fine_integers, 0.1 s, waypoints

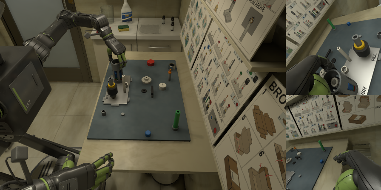R 401 -279 180, -1 82 -57, 100 1 -1, 96, tips 15 -12 123, 21 106 124, 4 106 125, -13 107 122, -28 104 102. L 403 287 135, -1 1 -100, -81 58 1, 51, tips 16 -12 124, 24 -78 125, 6 -78 125, -10 -40 59, -21 -40 53. Base. Camera 564 -555 674, -2 74 -67, 100 2 0
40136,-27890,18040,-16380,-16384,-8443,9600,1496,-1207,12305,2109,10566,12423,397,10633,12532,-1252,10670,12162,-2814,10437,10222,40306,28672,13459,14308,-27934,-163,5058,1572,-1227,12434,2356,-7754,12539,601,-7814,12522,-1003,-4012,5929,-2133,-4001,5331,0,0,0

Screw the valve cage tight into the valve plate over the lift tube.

40142,-27945,18005,-16395,-16427,-8396,9600,1492,-1200,12307,2113,10562,12425,393,10631,12533,-1256,10666,12164,-2816,10434,10224,40141,28702,13484,8330,-30300,-42,3603,1608,-2296,12357,2275,-7141,12497,600,-7242,12418,-1005,-4116,5671,-2128,-4096,5190,-28,68,6
